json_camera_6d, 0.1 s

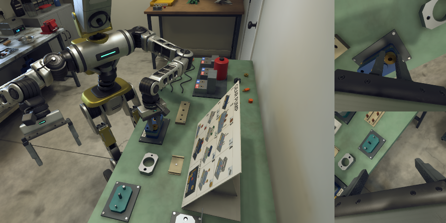R -340 126 649, 34 90 27, -80 43 -43, 110. L -55 65 908, 6 76 65, -87 36 -34, 25. Base. Camera 1558, -6 -76 -65
{"right": {"position": [-0.340, 0.126, 0.649], "rotation": [0.502, 0.073, -0.862, -0.796, 0.429, -0.427], "gripper": 0.110}, "left": {"position": [-0.055, 0.065, 0.908], "rotation": [0.492, 0.540, -0.683, -0.868, 0.359, -0.343], "gripper": 0.025}, "base": [0.000, 0.000, 0.000]}

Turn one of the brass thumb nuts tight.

{"right": {"position": [-0.340, 0.126, 0.649], "rotation": [0.502, 0.073, -0.862, -0.796, 0.429, -0.427], "gripper": 0.110}, "left": {"position": [-0.055, 0.065, 0.908], "rotation": [0.027, 0.645, -0.763, -0.998, 0.064, 0.018], "gripper": 0.017}, "base": [0.000, 0.000, 0.000]}
